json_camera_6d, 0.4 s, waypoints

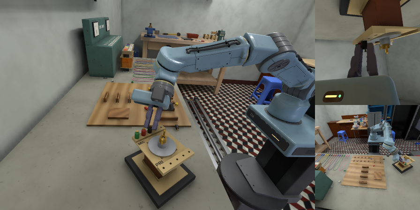R -12 54 410, -25 93 -25, 96 20 -20, 10. Base. Camera 377, 9 -86 -51
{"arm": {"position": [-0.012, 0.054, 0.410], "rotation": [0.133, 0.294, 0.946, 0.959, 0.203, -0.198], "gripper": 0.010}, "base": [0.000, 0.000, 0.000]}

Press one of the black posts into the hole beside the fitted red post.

{"arm": {"position": [-0.012, 0.056, 0.411], "rotation": [0.145, 0.280, 0.949, 0.960, 0.194, -0.204], "gripper": 0.025}, "base": [0.000, 0.000, 0.000]}
